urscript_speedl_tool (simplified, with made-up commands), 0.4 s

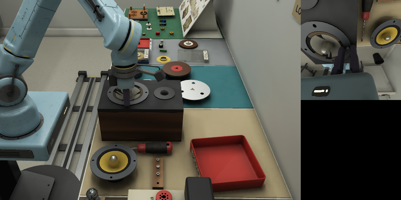R -68 495 665, 0 100 -1, 14 -1 -99, 15. Base. Camera 641, 0 60 80, 100 1 0

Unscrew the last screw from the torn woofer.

speedl(in_tool([-0.005, -0.007, -0.001, 0.00, -0.01, 1.18]), a=5)
rq_move(201)
set_base([0.000, 0.000, 0.000])
